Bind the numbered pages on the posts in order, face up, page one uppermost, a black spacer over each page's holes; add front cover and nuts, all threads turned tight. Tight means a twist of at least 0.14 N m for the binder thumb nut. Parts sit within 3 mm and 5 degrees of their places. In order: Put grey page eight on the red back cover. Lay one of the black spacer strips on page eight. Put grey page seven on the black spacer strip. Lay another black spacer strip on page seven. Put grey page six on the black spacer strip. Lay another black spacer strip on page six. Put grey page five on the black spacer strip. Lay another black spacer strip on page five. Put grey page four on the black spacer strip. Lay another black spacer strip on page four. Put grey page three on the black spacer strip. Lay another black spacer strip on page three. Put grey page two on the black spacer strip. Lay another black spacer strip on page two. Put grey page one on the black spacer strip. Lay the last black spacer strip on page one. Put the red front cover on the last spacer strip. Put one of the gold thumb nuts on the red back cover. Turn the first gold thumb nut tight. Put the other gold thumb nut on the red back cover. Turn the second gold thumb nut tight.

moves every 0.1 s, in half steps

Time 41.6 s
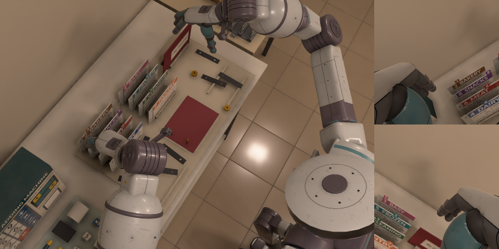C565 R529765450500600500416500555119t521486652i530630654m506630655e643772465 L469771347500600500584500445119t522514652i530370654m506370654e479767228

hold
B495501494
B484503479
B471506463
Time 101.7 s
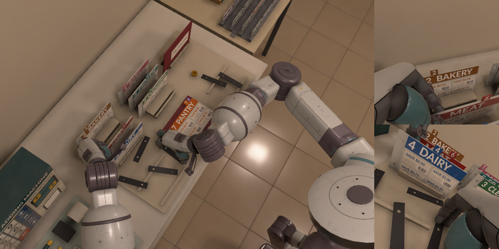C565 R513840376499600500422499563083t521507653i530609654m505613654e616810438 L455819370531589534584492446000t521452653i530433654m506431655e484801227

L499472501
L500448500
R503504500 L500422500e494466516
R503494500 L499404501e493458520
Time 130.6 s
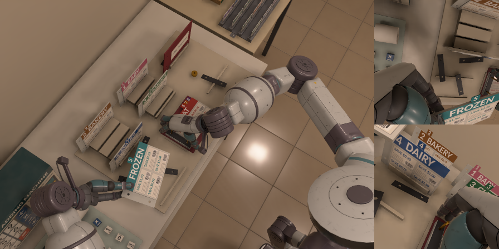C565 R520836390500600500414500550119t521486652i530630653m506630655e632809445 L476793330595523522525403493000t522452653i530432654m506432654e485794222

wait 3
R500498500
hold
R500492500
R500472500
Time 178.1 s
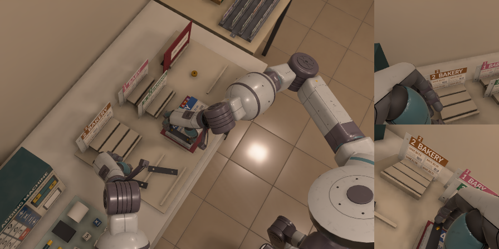C565 R520828391499600499416500555080t521507653i530609654m505607654e631805445 L472794349531589534584491446016t521460653i530424654m506424654e489790209

hold
R503498503490500508500
R505498507481502512500
R506500511475502515500
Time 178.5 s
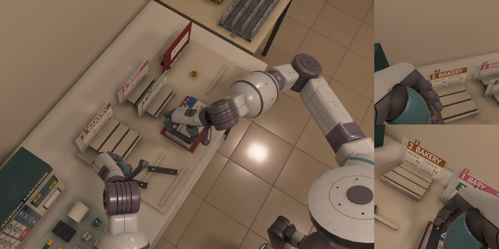C565 R520828391493599490417500555073t521510653i530601655m505607654e635807446 L472794349531589534584491446016t521460653i530424654m506424654e489790209

R506502511477500514500t500502500i500503500m500497500
R503506508485500508500i500504500
R500506503494500503500i500504500
hold
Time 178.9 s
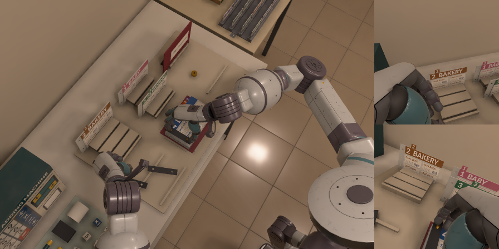C565 R521829392488597481417500555074t521511653i530605655m505604654e642812447 L472795349531589534584491446016t521460653i530424654m506424654e489790209

hold
R500500500t500501500i500501500m500501500
R500498500t500497500i500504500m500505500
Rt500492500i500507500m500508500
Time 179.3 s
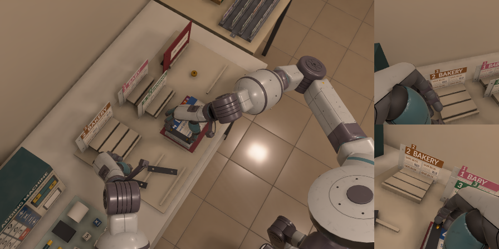C565 R521828392488597481417500555078t521509653i530608655m505607654e642812447 L472795349531589534584491446016t521460653i530424654m506424654e489790209

R500498500501500499500t500489500i500509500m500510500
R497498497507500495500t500490500i500508500m500509500
R494498495514500491500
R491498492518500489500
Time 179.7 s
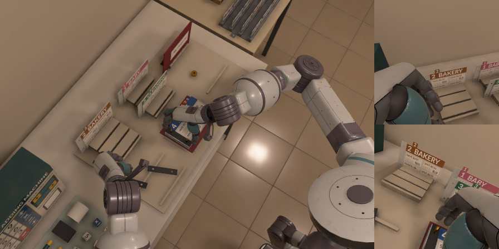C565 R520828392492599488417500555099t521498653i530617655m505617654e639810446 L472795349531589534584491446016t521460653i530424654m506424654e489790209

R491498495518500489500
R493500493518500489500
R494500495515500489500
R496498496510500492500
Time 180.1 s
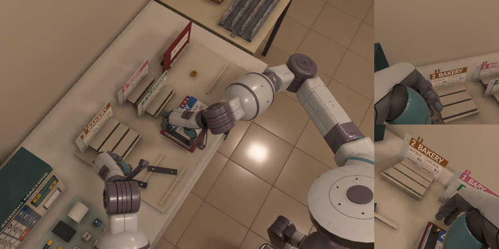C565 R519828391500600499417500555100t521498653i530618655m505618654e630805444 L472795349531589534584491446016t521460653i530424654m506424654e489790209

hold
hold
hold
Rt500497500i500503500m500503500 L506504529
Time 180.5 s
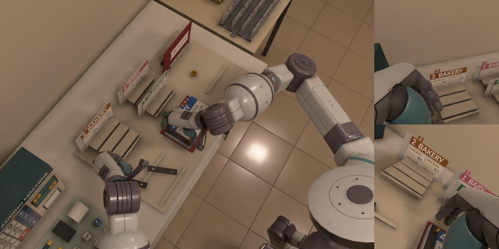C565 R519828391500600500417500555100t521498653i530618655m505618654e629805444 L472795349531589534584491446016t521460653i530424654m506424654e489790209

Rt500494500i500507500m500507500 L512508562
R499500501t500491499m500510500 L517512591
Rt501492499i500505500m501509500 L519514604e474504595
R500496500i500506499 L522514609e477500600
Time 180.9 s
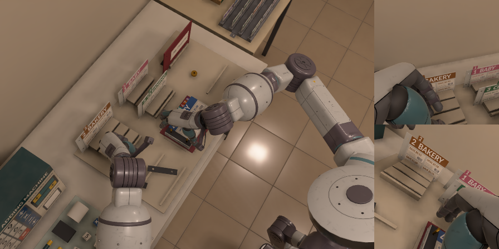C565 R519828391500600500417500555119t521487652i530627654m506629654e629805444 L476797369532589534584491446016t521460653i530424654m506424654e484792225

R501492499 L522512609e481502604
R503470503m500501500 L523512612e485500606
R512448511500498500500e507468507 L521514611
R534436531500494500500e541464518 L521512611
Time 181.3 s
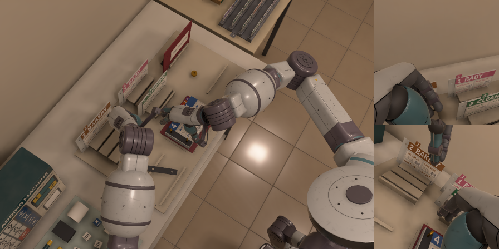C565 R520820392500600500416500554119t522486652i530629654m506630654e629801445 L480800392532589534584490446016t521460653i530424654m506424654e481791248

R558438552500492500500e574470526 L521512611
R573446566500490500500e595478529 L524512611
R576448568499490501500e599482525 L524516605
R574448567499490501500e600482520 L515522579
